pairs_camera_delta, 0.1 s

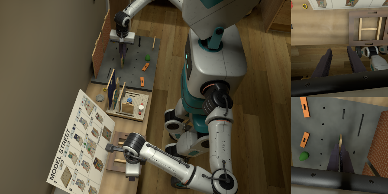R -130 -237 1522, -6 57 82, -99 -15 4, 5. L -53 302 1068, -6 57 82, 3 -82 58, 45. Base. Camera 1207, 6 -57 -82

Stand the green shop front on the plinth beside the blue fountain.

R: position x=+2 y=-11 z=-19 rotation rx=+0.0 ry=+0.3 rz=+0.4 grip=-5 | L: position x=+0 y=+0 z=+0 | base forward=+0 left=+0 turn_left=+0.0
